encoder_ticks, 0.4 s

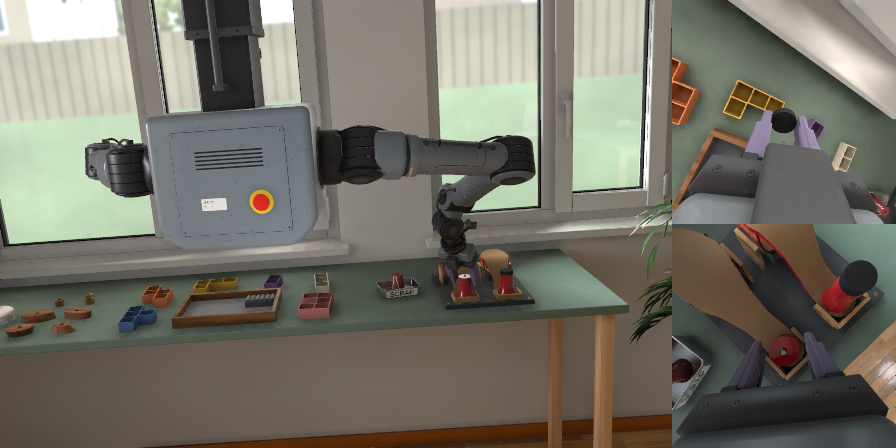R joints 63 79 -91 105 -46 -34 -42, 464 -501 58, 40 -24 -88, -52 -85 0, 56. L joints 89 40 -98 83 -62 -18 155, 659 250 176, 45 0 -89, 37 -91 18, 34. Torso joints 496. Base. Camera -1290 -316 655, 97 10 -23, 8 -99 -8
2764,2941,1015,3242,1526,1662,1566,56,3062,2499,939,2995,1343,1842,3811,34,496,0,0,2048

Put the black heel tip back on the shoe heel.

2772,2955,1024,3268,1502,1657,1581,60,3061,2498,939,2996,1343,1842,3811,20,496,0,0,2048
